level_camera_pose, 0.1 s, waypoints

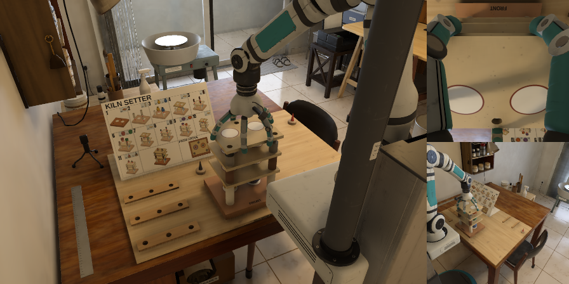R 85 594 886, 2 100 -3, -86 4 52, 158, tips 0 -75 149, 67 -26 149, 64 85 136, -61 82 138, -102 -36 134. Base. Camera 860, -2 57 82, 100 4 0
R521648471502600497414504552158t500500500i500500500m500500500r500500500l500500500 B500500500

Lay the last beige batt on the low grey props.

R521648472501600497414503552158t500516501i458523494m470466513r528464512l545519515
